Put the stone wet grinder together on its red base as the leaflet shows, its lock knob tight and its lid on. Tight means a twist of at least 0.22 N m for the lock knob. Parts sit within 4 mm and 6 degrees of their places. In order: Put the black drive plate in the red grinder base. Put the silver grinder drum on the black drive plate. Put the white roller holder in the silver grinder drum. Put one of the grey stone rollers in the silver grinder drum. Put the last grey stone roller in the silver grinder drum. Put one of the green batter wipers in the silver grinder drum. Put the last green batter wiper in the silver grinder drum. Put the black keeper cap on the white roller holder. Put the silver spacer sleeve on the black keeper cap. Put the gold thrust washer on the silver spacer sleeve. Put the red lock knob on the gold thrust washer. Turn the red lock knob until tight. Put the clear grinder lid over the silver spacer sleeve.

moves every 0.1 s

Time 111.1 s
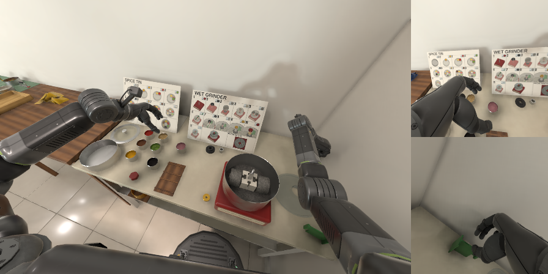C547 R634642355520597489594477475019t515530624i523564625m506564625r490540566l479539559e580602290 L447594361547588507514500401072t515497624i524410625m507410625r490460566l478461559e370570281 E507547

R500521499
R501522500
R500519500
R500513499
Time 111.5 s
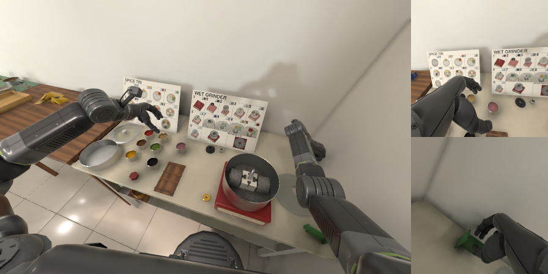C547 R634650355520597489594477475019t515530624i523564625m506564625r490540566l479539559e579601290 L447594361547588507514500401072t515497624i524410625m507410625r490460566l478461559e370570281 E507547

R500507499
hold
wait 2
Rt500505500i500497500m500495500
hold
